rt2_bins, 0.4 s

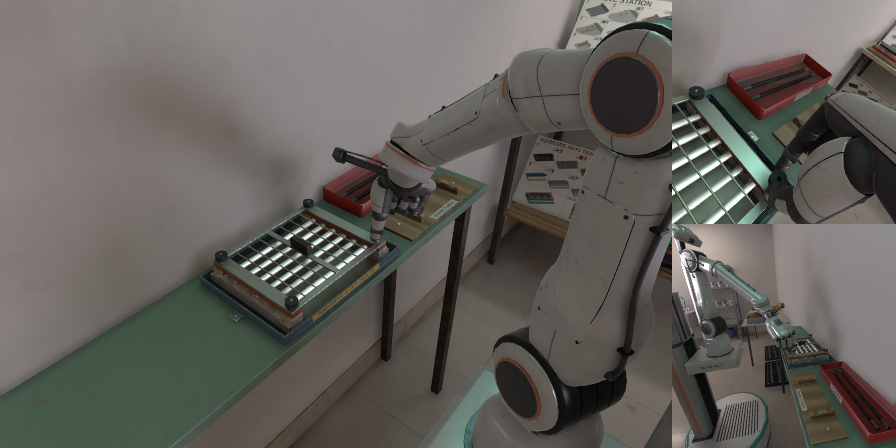R 487 -237 949, 19 9 -98, 39 -92 -1, 7, tips 22 46 177, 22 86 178, 9 63 90, -14 61 80, -31 59 73. Base. Camera 2 470 1570, 53 -62 -58, -77 -64 -2

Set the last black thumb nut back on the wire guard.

0 126 129 128 128 128 128 255 128 128 128 128 128 128 128 128 128 128 128 128 128 128 128 128 128 128
